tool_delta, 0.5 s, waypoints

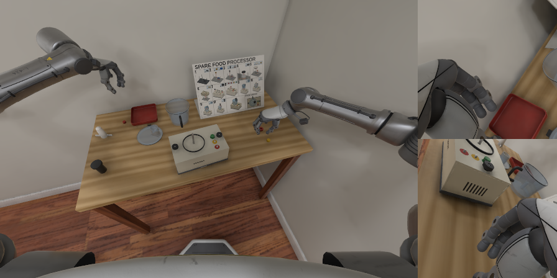R 265 588 509, -2 100 1, -98 -2 20, 27, tips 15 29 134, 26 72 136, 7 73 135, -11 44 71. L -395 403 600, 0 100 0, -20 0 -98, 33, tips 15 -26 134, 25 -75 135, 7 -75 135, -11 -44 72. Base. Head 0 52. Camera 686, 0 79 62, 100 0 0

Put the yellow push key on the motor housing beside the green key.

R452414529501500500501t500500500i500500500m500500500r500500499 L500500500500500500501t500500500i501501500m499500500r500500500 B500500500
